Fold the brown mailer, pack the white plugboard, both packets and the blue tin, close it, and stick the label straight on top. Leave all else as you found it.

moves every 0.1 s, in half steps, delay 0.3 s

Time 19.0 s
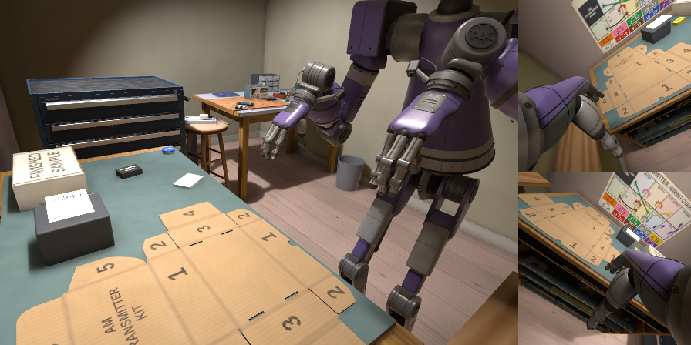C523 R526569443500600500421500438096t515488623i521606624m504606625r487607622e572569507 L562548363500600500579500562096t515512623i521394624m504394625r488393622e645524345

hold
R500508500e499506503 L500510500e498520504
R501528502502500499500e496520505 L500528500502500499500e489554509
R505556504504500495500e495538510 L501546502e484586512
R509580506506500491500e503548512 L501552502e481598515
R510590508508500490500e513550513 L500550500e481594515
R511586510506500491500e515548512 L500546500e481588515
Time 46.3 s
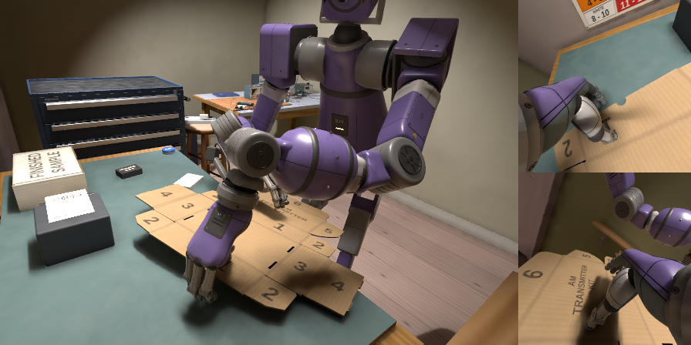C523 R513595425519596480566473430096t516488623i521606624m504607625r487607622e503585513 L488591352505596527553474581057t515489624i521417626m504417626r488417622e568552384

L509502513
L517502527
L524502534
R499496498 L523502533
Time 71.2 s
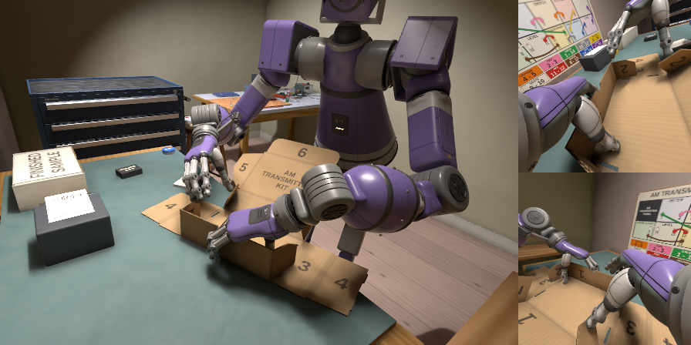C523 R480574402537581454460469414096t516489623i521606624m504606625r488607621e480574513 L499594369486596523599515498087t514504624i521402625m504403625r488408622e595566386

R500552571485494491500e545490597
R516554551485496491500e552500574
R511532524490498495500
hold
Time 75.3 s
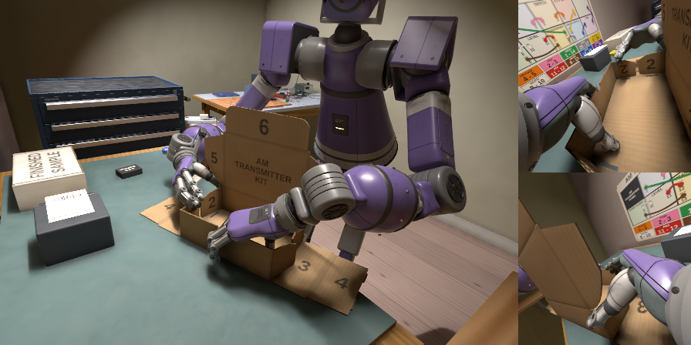C523 R480583405578540452459475413096t516489623i521606624m505606625r491607621e482575516 L499594369486596523599515499087t514504624i520401625m504403625r488408622e593568388

hold
Rr487496501
Rr487495501
Rt500503501r487495501
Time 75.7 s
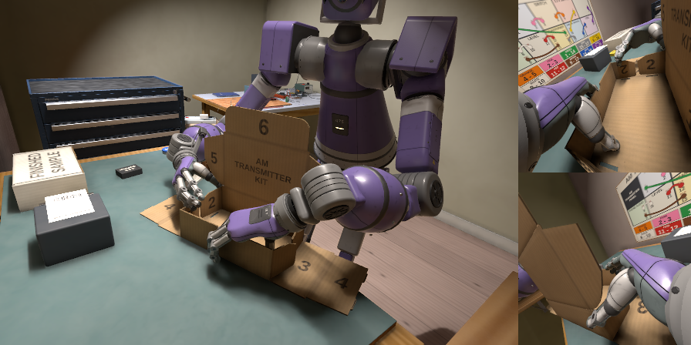C523 R480582405578540452459475413096t515489623i521606624m504606625r490608622e482575516 L499594369486596523599515499087t513504624i520401625m504403625r488408622e589572394

Rr487495501
Rr487496501
Rr487496501 L494504502t501501500i501501500m500499500r500499500
Rr487496501 L478462500t502504500i501498500m500496500r500493500
L465420494504500507500t502507499i501494499m500492500r500488500
Rt500504501r487496501 L468398487504498507500t501507499m500492500r500491500
L499416477509492506500i500496499r500492500
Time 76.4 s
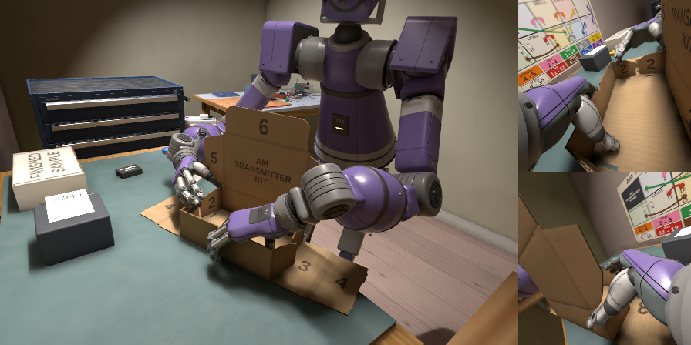C523 R480582405578540452459474413096t515488623i521606624m504606625r488607622e482575516 L499594369486596523599514499087t513504624i520401625m504403625r488408622e588572393

L543436463515482509500
L582456454522474512500i500499500
L605472452524470515500e580528513
L613486454518464521500e591542534
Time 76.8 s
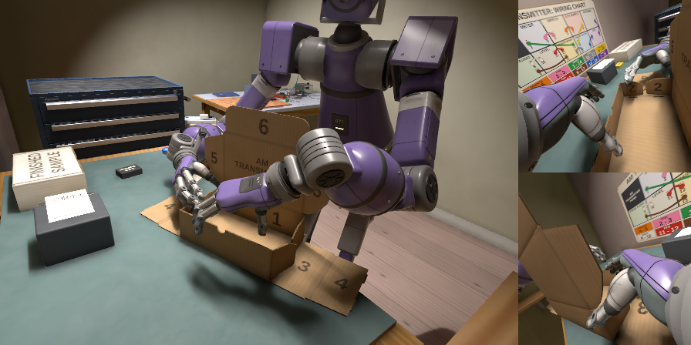C523 R480582405578540451459474413096t515488623i521606624m504606625r487607622e482575516 L496575367481594527598519503096t515512623i521395624m504394625r487395622e585566388

L616502462510456527500e603554565
Rr488495501 L619512471501448531500e605560594
L621516477497446533500e594556618
L620526483493446533500e572552639
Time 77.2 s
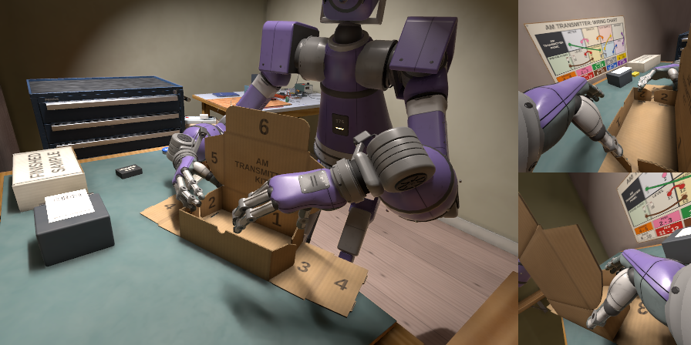C523 R480582405578540451459474413096t515489623i521606624m504606625r487607622e482575516 L517569358461586533591530530096t515512623i521394624m504394625r487393622e604574395

L613536484490446533500e545542652
L607554489484446534500e536530660
L594570492477448534500e537510654
L568564495478460526500e527498613
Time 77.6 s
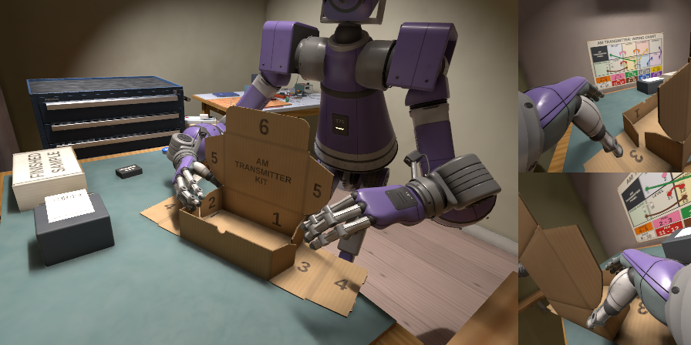C523 R480582405578540451459474413096t515489623i521606624m504606625r487607621e482575516 L541572353433574510564550558096t515512623i521394624m504394625r487393622e620585422

L535540495489478512500e511496555
hold
hold
L497502499502500499500
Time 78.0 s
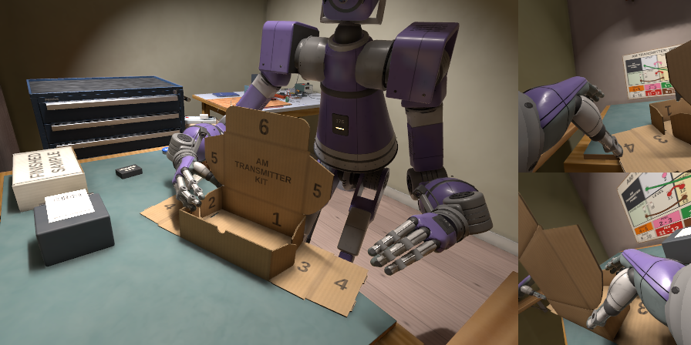C523 R480582405578540451459474413096t515489623i521606624m504606625r487607621e482575516 L558582350421557477531570565096t515512623i521394624m504394625r487393622e625586445

L497502499
hold
hold
Li501500500r500502500
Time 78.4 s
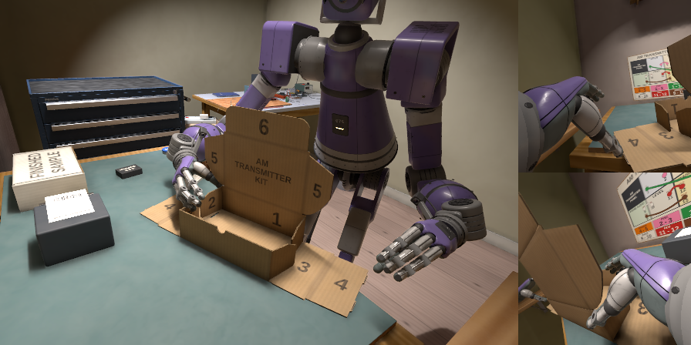C523 R480582405578540451459474413096t515489623i521606624m504606625r487607621e482575516 L558583350421556476530570565096t515512623i521394624m504394625r487393622e625586445

Lm501500500r500523500
Li502500500m502500500r501553485
Li502500500m502500500r502562455
Lm502500500r502540447
Lr502514461
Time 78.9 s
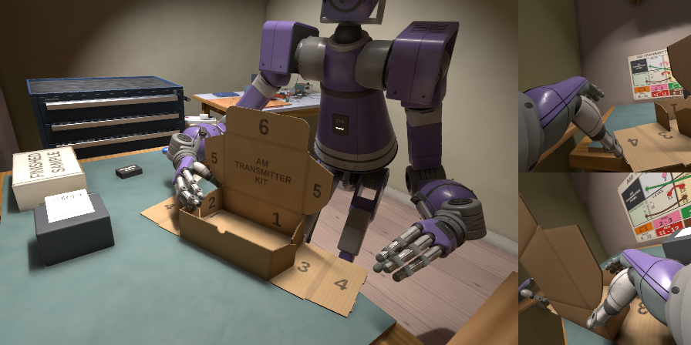C523 R480582405578540451459474413096t515489623i521606624m504606625r487607621e482575516 L558583350421557476530570565096t515512623i522394624m505394625r488419621e625586445

hold
Lr500500495
hold
hold
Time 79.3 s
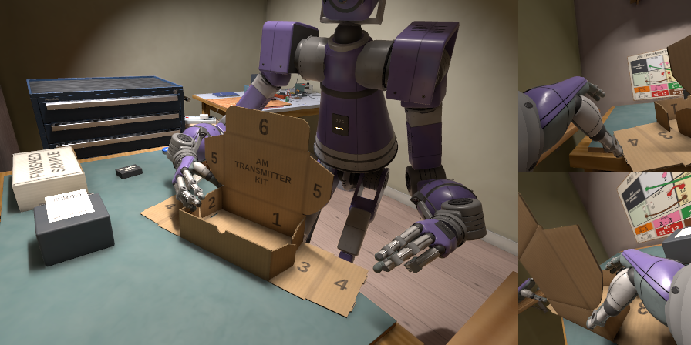C523 R480582405578540451459474413096t515489623i521606624m504606625r487607621e482575516 L558583350421557476530570565096t515512623i524394624m506394625r490460568e625586445

hold
hold
hold
hold
hold
hold
hold
Rr489495502
hold
hold
hold
hold
hold
Rr489494501
hold
hold
Rr489495501
hold
hold
hold
hold
hold
hold
Rr489496501
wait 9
L498528497t500494501i500504501m500501500e515496498
L498552497t500488501i500511501m500507500e526492495
L493556500t499484501i500515501m500512500e521492499
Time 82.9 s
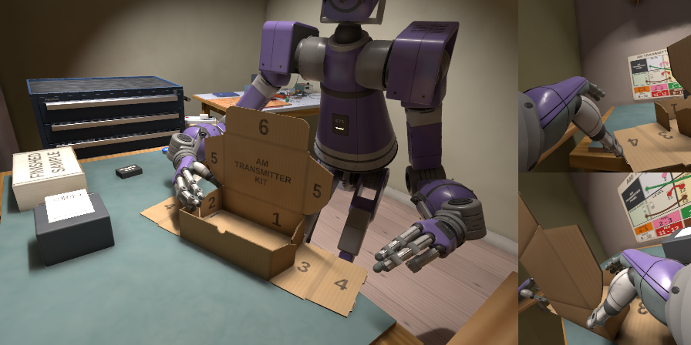C523 R480582405578540451459474413096t515489623i521606624m504606625r487607622e482575516 L558583350421557476530570565096t515512623i524394624m506394625r490460566e625586445

L483542506t499487500i500512500m500512500e504498502
L471526514t500487500i500511500m500512500e503498505
L466512514503500501500t500486500i500512500m500512500e514494500
L477496505518498503500t501491500i500512500m500512500e538486481
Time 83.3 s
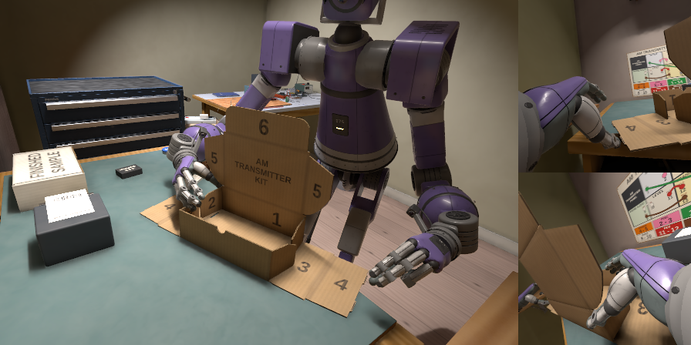C523 R480582405578540451459474413096t515489623i521606624m504606625r487607622e482575516 L558591350421556476530570565078t515498624i523408626m506403625r490460566e629585445

L493486493534494505500t501494500i500504500m500512500e544482469
Rr489495501 L503486486541486505500t501502500i500505500m500505500e524490482
L504492488542480506500m500505500e482508509
Rt501503500 L506496491542476506500t501493499i500505499m500503499r500500499e452520526
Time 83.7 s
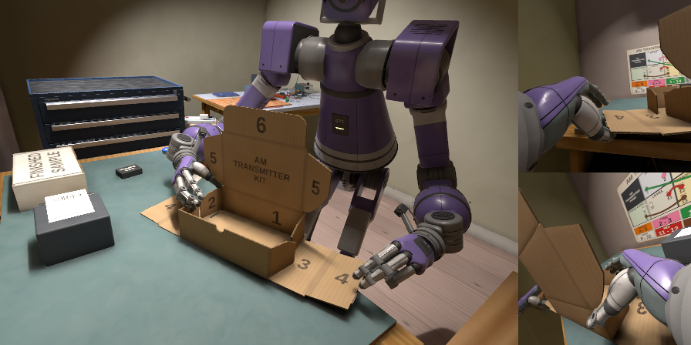C523 R480582405578540451459474413096t515489623i521606624m504606625r487607621e482575516 L553592352421558481528562574049t515485624i523422625m506419625r490460566e635583442

L507500493545476507500t502478496i499510498m500509497r500500497e452518521
L505500492549482502500t503467492i499515497m499514496e474510493
L500500493556490498500t502477494i499511498r500500497e486506464
Rt499502501r489494502 L495498496559496496500t499516504i501492502m500494503r500500502
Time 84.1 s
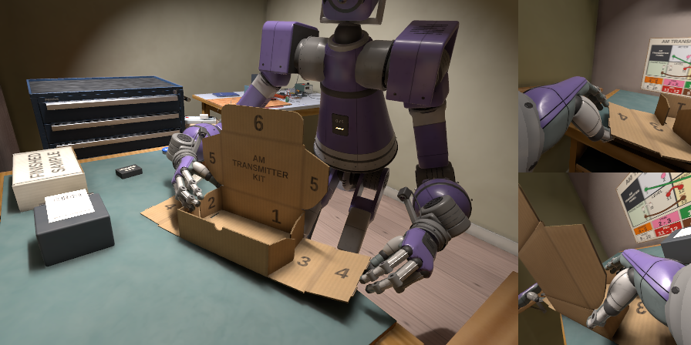C523 R480582405577540451458474413096t516490623i521606624m504606625r487608621e482575516 L554591351420559487513537592037t515478623i523428625m506426624r490460565e629585445

L490496499554504496500t498529507
Rt499503501 L482492505543520494500t499532506i501489502m501490503
Rr490492502 L470488509531536492500t500521501
L463482512516550492500t501513500
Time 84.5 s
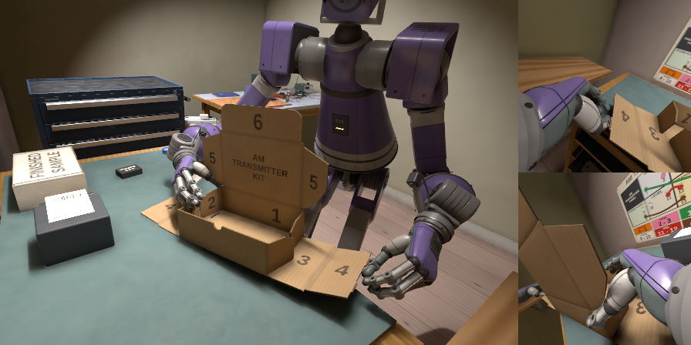C523 R480582405577540451458474413096t516488622i521606624m504606625r487609621e482575516 L554590351422562508510500600031t514474624i523429625m506428625r490460565e626586435

Rt499504501 L462480515506556494500t502506499
Rr490491503 L465478515496558498500t502500499
L469478518491558501500t503496499e484478434
Rr490490503 L480480513480556506500t502494500
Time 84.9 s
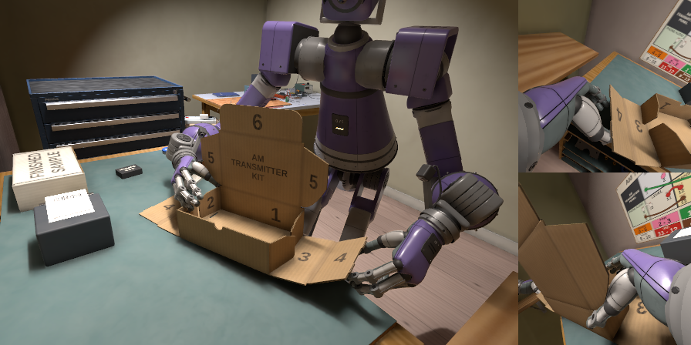C523 R479582405577540451459474413096t515489623i521606624m504606625r487609621e482575516 L548587355433563540540485590054t513494625i524425626m507425626r490460566e629581416

Rr490489503 L491480508469554508500t501489499i500506499m500506498
Rr490488503 L500482504465552508500t501473496i499514497m499513496r500500497
Rr490487503 L500482504465550508500t502464491i499518495m499517494
Rr491486504 L499480503464550511500t499501501i501494501m500494502r500500501
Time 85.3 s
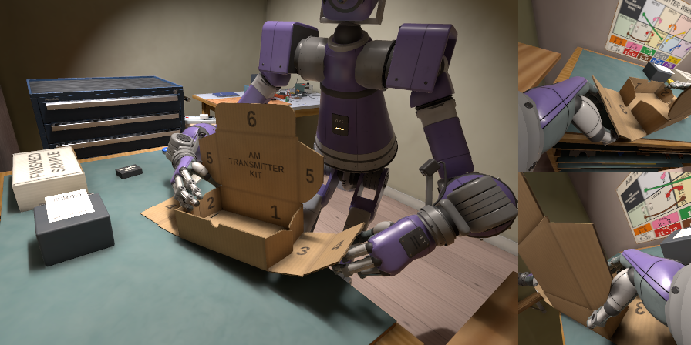C523 R479582405577540451458473413096t515489623i521606624m504606625r487610620e482575516 L545583359451568555573497569047t516488624i523426625m507426625r490460566e626576405

Rr491485504 L495480503464550514500i502485503
Rr491484504 L490482506464546518500i502481504
Rr491483505 L485482510463544524500i502489501
Rr491482505 L481482512463542528500m500499500
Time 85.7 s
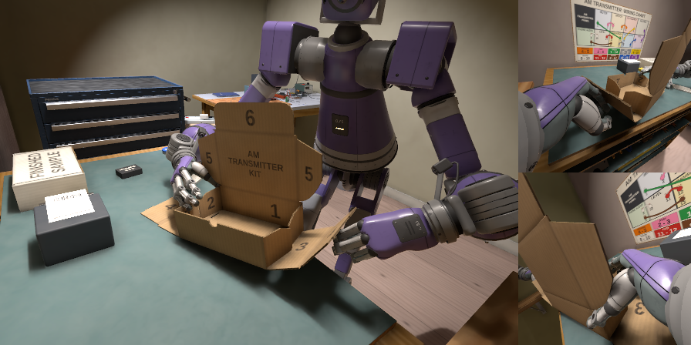C523 R479582405577540450458473413096t515489623i521606624m504606625r487611620e483575516 L545579360465578551591517537029t516473623i523429625m506429625r490460565e625573398

Rr492480506 L479484511463542528500
L471486514464540533500i501499500
L461486518469538537500i500501500
L451490524476534544500i500502500
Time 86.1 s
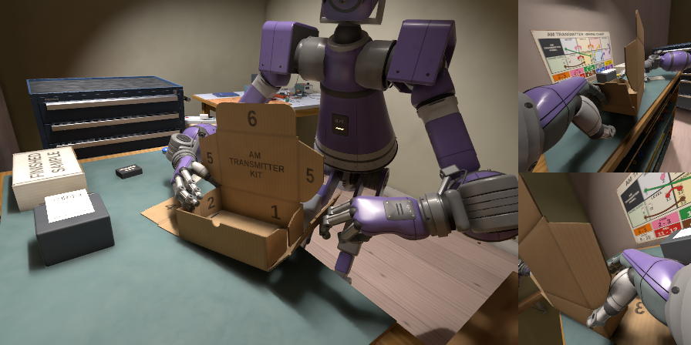C523 R480582405577540451458473413096t515489623i521606624m504606625r487605622e483575516 L542575362464584540592540500044t515481624i524419626m506425626r490460566e620572395

Rr491489502 L440494529481532545500i500501500
Rr491490502 L426506536487526539500i500500499
Rt502503501 L422516541490520525500i500501499
Rr491493502 L442536532491510508500m501496501
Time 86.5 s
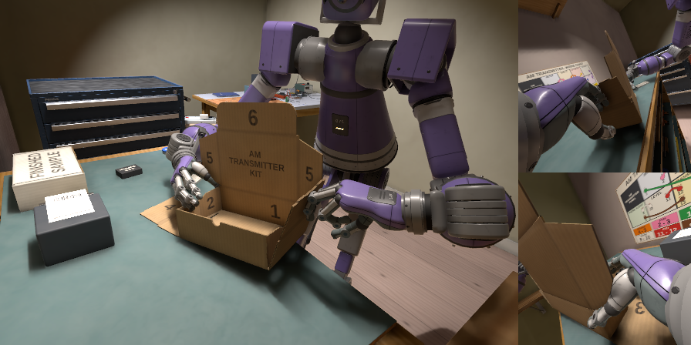C523 R479582405577540451458473413096t514489623i521606624m504606625r487604622e482575516 L533572366448578536572562470041t515482625i524422626m506428625r490460566e611574396

Rt506504501r492495501 L463552524490504492500m501494501
Rt508505502r493497501 L479546516492502488500i501491502m501492501
Rt510505502r493498500 Li502488503m501489502
Rt511505502r496500500 Li502487503m502487502
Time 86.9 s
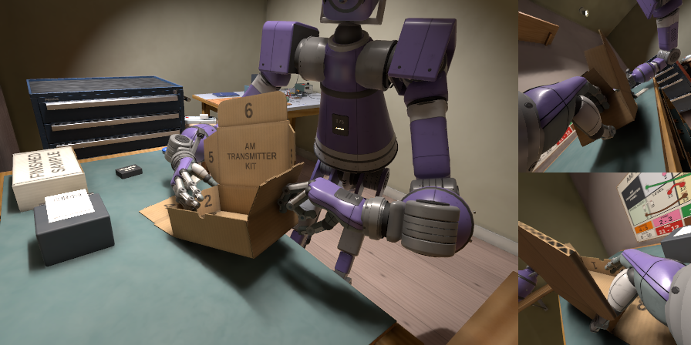C523 R479583406578541453460475412096t509487622i521606624m504606625r484600623e482575516 L522576371443574535562567460034t515481625i523432623m506432624r490460566e604576398

Rt513506502r496501500 Li502486503m502486503
Rt514505502r497502500 Li502484503m502484503
Rt514505502r495501500 Li502483503m502483503
Rt514505502r496501499 Li502482503m502482503
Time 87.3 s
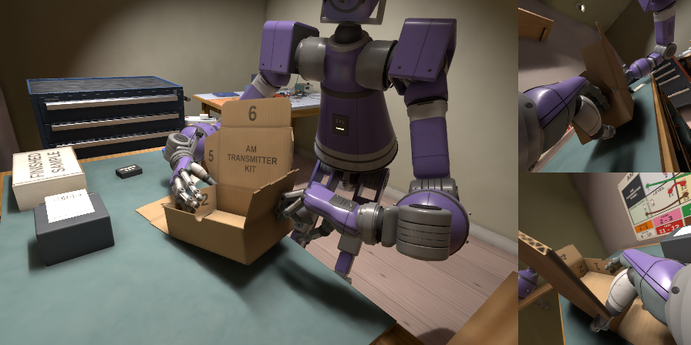C523 R479583406579541454461475411096t510487621i521606624m504606625r484602623e481575516 L522578371444575535563566459034t515481625i523432624m506432623r490460566e604577398

Rt515505502r496500499 Li502481502m502482503
Rr497500500 Li502480502m502483502
Rt515505502r497500500 Li502480501m502483502
Rr498500500 Li502480501
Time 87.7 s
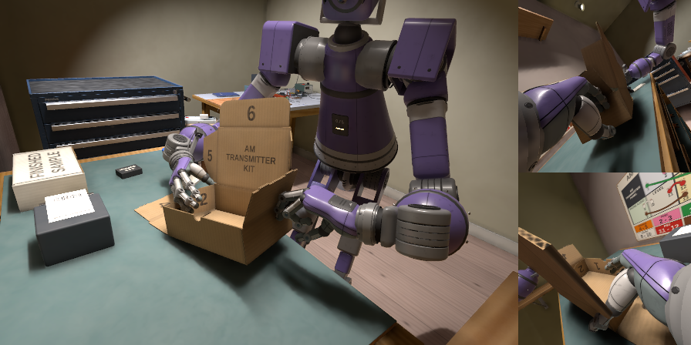C523 R478584406579541454461475411096t512486621i521606624m504606625r484606622e481575516 L522579371444575535563566459037t515481625i523430625m506428625r490460566e603577398

Rr498499500 Li503480500m502484501
Rr499498501 Li503480500
hold
Rt509507502 Li502480501
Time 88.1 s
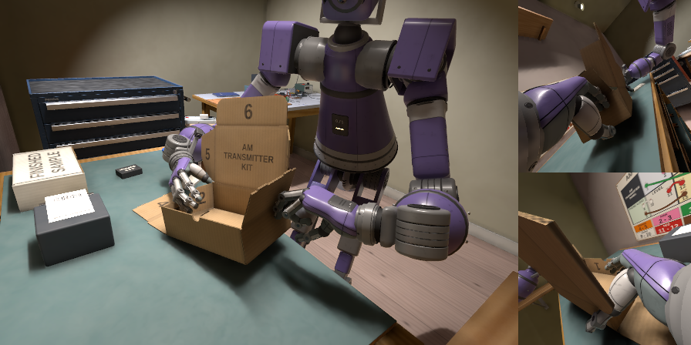C523 R478584406579540454461475411096t517484621i521606624m504606625r486608621e482575516 L522579371444576535564566459041t515481625i524427625m507425625r490460566e604576398

Rt508507502r498496501
Rt507507502
Rt506507502r498496502 Lm501487501
Rt506506501 Li503480500m501488502
Rt505506501 Lm500489502
hold
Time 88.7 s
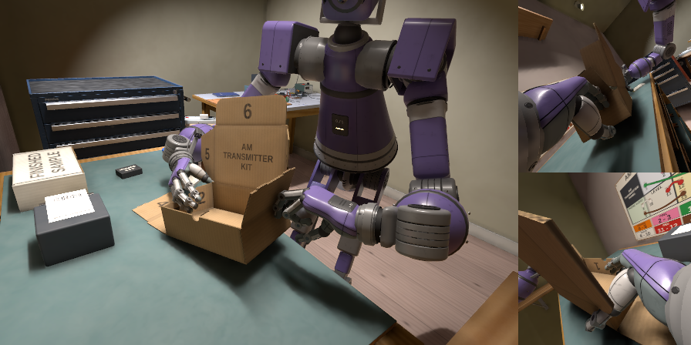C523 R478584406579540454460476411096t516485622i521606624m504606625r487607621e482575516 L522579371444576535563566459042t515481625i523426625m507423625r490460566e604576398

Rt505505501r498496501 Li503480500
Lm500490502
Rt505504502 Li503479500
Rt504504501r497497501 Lm500491502
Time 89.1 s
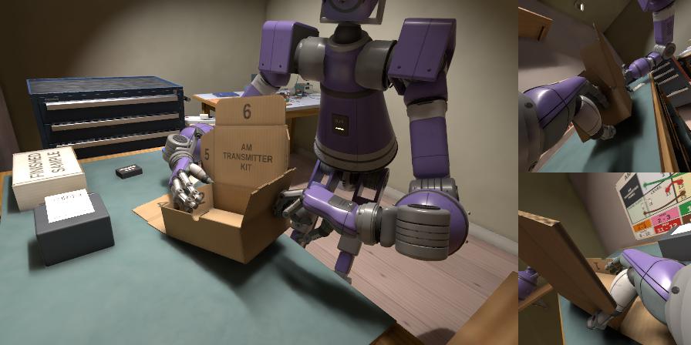C523 R478584406579540453460476412096t515488622i521606624m504606625r488608622e482575516 L522579371444576534563566459042t515481625i523426625m507423625r490460566e604576398

hold
Rt506506502
L489510512m499492502
L497510507i504478500
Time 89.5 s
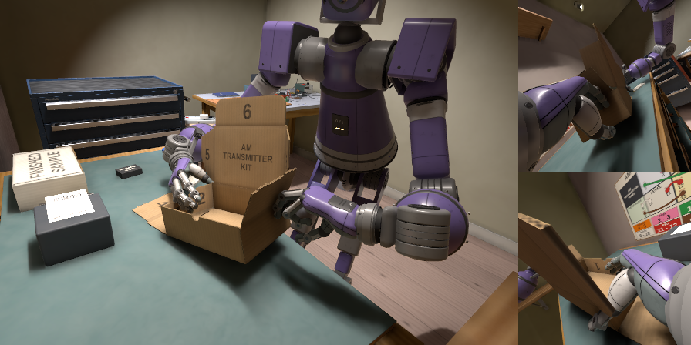C523 R478584406579540453460476412096t513488622i521606624m504606625r488606622e482575516 L522579371444575534563566459042t515482625i523426625m507423626r490460566e604577398

L504510500m499493502
L513508494i504479499m500494501
L517506489
L522506486i503485498m501502499
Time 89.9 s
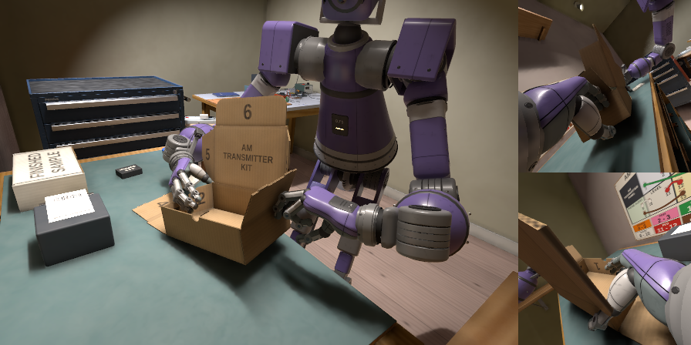C523 R478584406579540453460476412096t513488622i521606624m504606625r488606622e482575516 L523579370445576535563565459044t515481625i524423626m506421627r490460566e604576397

L529506482i502490499m500507499
L532504480i501496500m500507499
L533500477i500501500m500505499
L533498477i499505500
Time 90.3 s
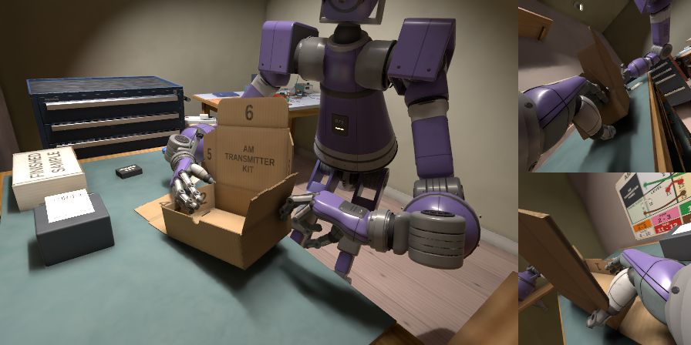C523 R479584405578540453459476412096t517489623i521606624m504606625r488607621e482575516 L528580367445576535563565458051t515481624i526410625m506420626r490460566e606575396

Rr497497502 L529498479i498508500
L517498486i498508501
L507500493i498509500
Li499507500
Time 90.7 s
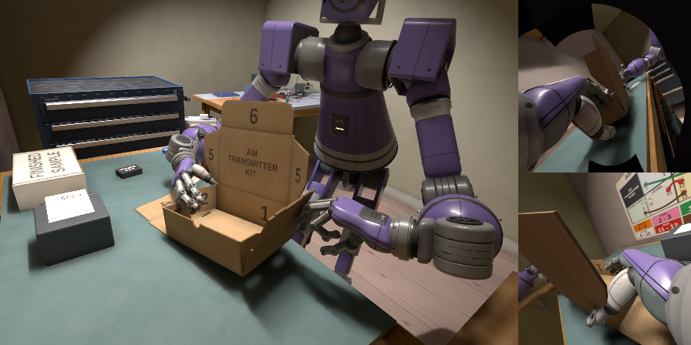C523 R480584405578540452459476412096t517490623i521606624m504606625r488607621e482575516 L534580363445576535564565458047t515482625i525414625m506424626r490460566e609573394

Li500505500
hold
Rr496498500 Li500501500
Rt501502501r496499500
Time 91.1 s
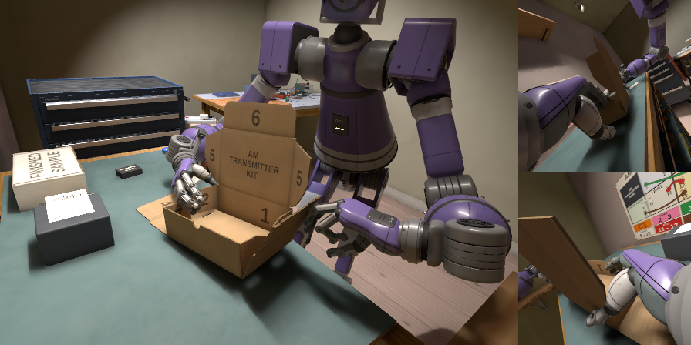C523 R480584405578540453459476412096t517490623i521606624m504606625r488606622e482575516 L535580362446576535564564458042t515481625i524423626m506425625r490460566e610573394

hold
Rt500502500
Rr495500500
hold
hold
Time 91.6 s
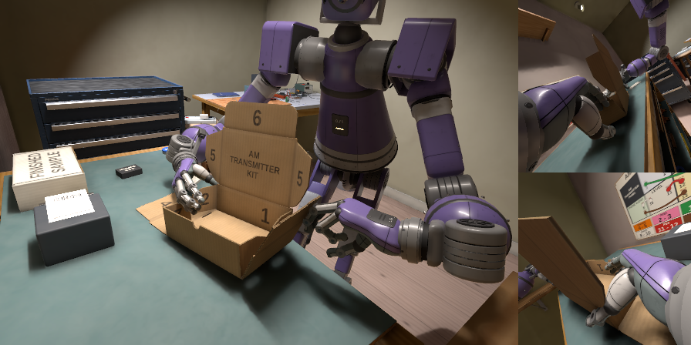C523 R480584405578540453459477412096t518490623i521606624m504606625r488606622e482575516 L535580362446577535564564458041t515481625i524425626m506425625r490460566e610573394

Rt501500500r496500500
hold
hold
Rt501501500r496500500
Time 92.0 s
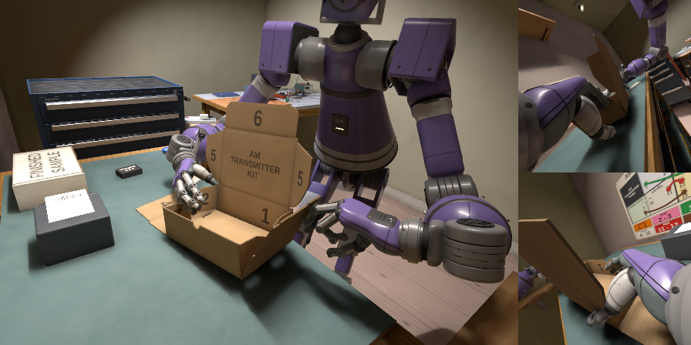C523 R480584405578540453459477412096t517491623i521606624m504606625r487606622e482575516 L535580362446577535564564458042t515481625i524425626m506425625r490460566e610573394

hold
hold
Rr496499500
hold
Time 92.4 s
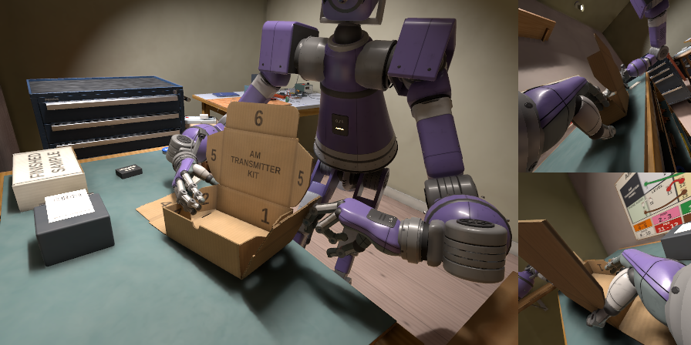C523 R480584405578540453459477412096t517491622i521606624m504606625r487607622e482575516 L535580362446577535564564458042t515481625i524425626m506425625r490460566e610573394

hold
Rt500501500
hold
hold
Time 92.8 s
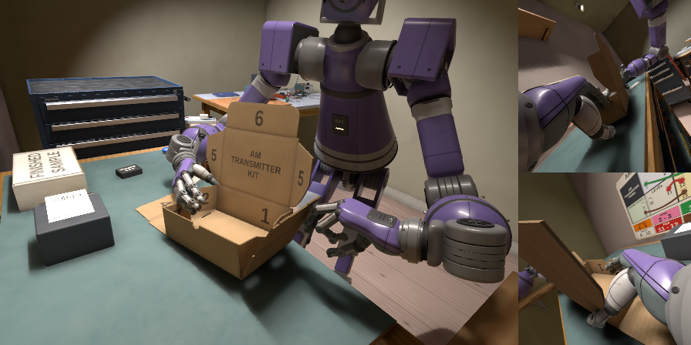C523 R480584405578540453459477412096t517492622i521606624m504606625r487607621e482575516 L535580362446577535564564458042t515481625i524425626m506425625r490460566e610573394

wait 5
L512500485499504498500
Rt499500500 L524502470498508497500
L529500460497510495500
L529498460496508493500
L528486458494506490500e510458460
L522476460490502485500e513456461
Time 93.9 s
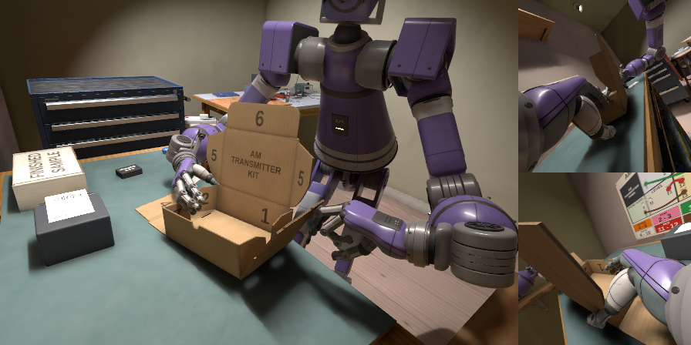C523 R480584405578540453459477412096t516492622i521606624m504606625r487607621e482575516 L538580359447577535564563456042t515481625i524425626m506425625r490460566e610571391

L509462466488500481500e508458464
Rt501500501 L494452475484500479500e505458466
L473448491484500479500e499460469
R498508501r497499501 L453452509485500481500e485470476
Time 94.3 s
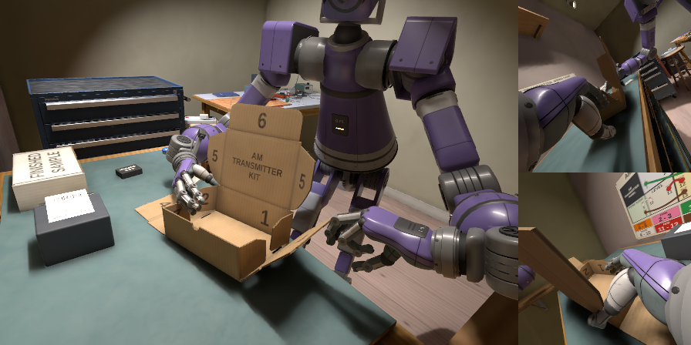C523 R480584405578540453459477412096t515492622i521606624m504606625r487607621e482575516 L544576350456583533567555450042t515481625i524425626m506425625r490460566e611561381

Rt502502500 L435466525491500487500e471486488
R498510501r497498501 L430482531496500493500
L452494521
hold
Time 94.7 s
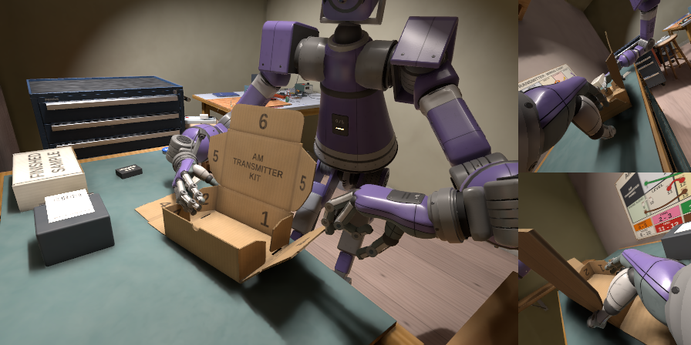C523 R480584405579540453459477412096t515490623i521606624m504606625r487607621e482575516 L540568348467591525573541445041t515481625i524425626m506425625r490460566e610555377

R498506501 L500500500498500501500
L500500500
hold
hold
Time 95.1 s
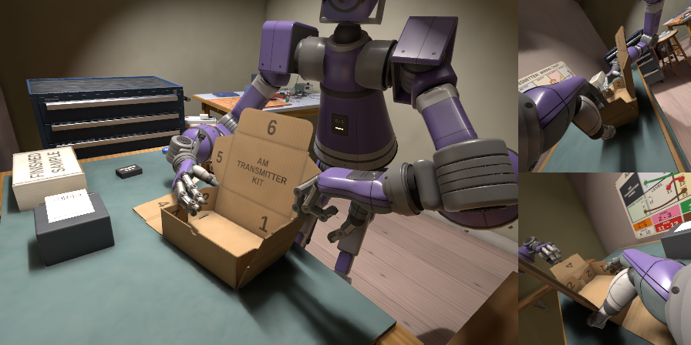C523 R480584405579540453459477412096t516491622i521606624m504606625r487606622e482575516 L530565352470593523574538445041t515481625i524425626m506425625r490460566e605555376

Rr497500500
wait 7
Rr498500500
hold
Li500500499
hold
hold
Li500499501
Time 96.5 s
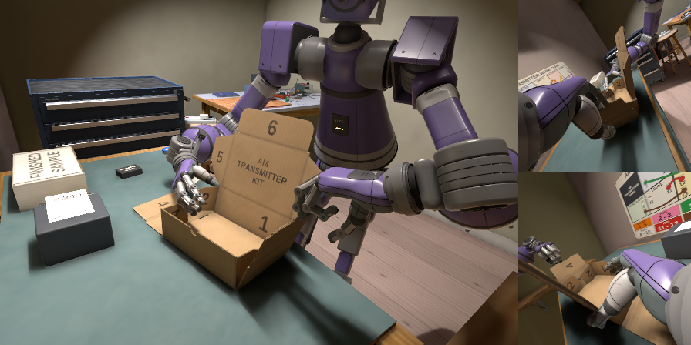C523 R480584405579540453459477412096t516491622i521606624m504606625r488607622e482575516 L530565352470593522574538444041t515481625i524425625m506425625r490460566e605555376

Rr497499500
hold
hold
hold
hold
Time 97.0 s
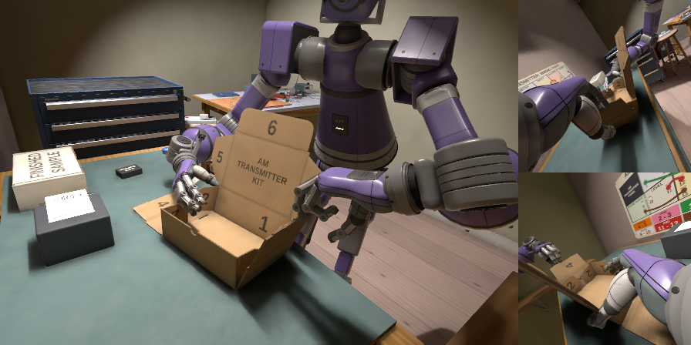C523 R480584405579540453459477412096t516492622i521606624m504606625r488606621e482575516 L530565352470593522574538444041t515481625i524425626m506425625r490460566e605555376

Rt500501500
Rr497500500
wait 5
Li500499499
hold
Rr497500501
Li500500501
Li500500501
hold
hold
hold
R498510501
R498514501r497498500
R498514501
hold
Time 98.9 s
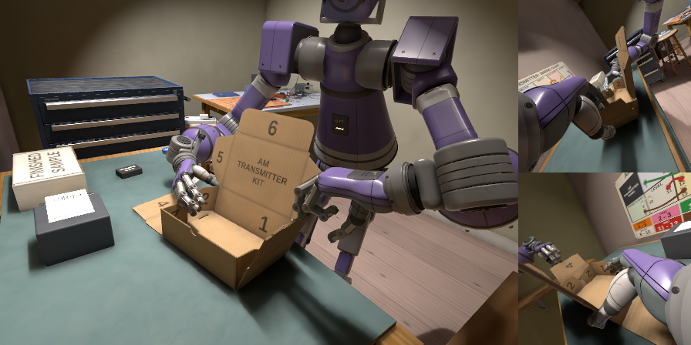C523 R480584405579540453459477412096t516492622i521606624m504606625r487608622e482575516 L530565352470593522574538444041t515481625i524425626m506425625r490460566e605555376

hold
Rt501501502
Rt512514503
Rt512516503
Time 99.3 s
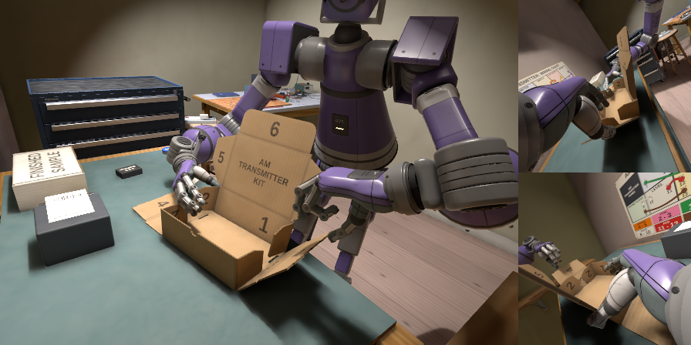C523 R480585405578540453459477412096t517492622i521606624m504606625r489606622e483575516 L530565353470593522574538444041t515481625i524425626m506425625r490460566e605555376

Rt509514502 L499500498
R498508501t500503500r496500500
Rt498498500r495501500
Rr496502499
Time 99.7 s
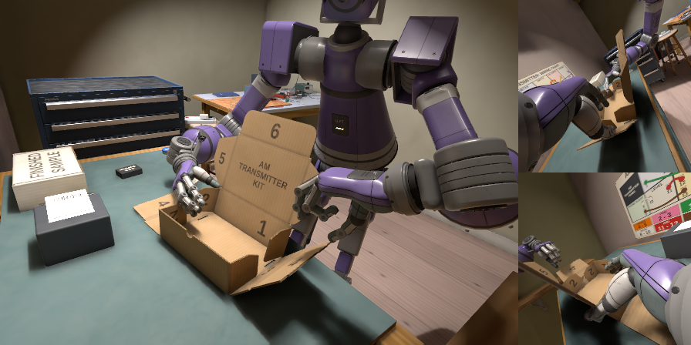C523 R480585405578540453459477412091t525500625i521606624m504606625r488607622e483575516 L530565353470593522574538444041t515481625i524425626m506425625r490460566e605555376

hold
hold
hold
hold
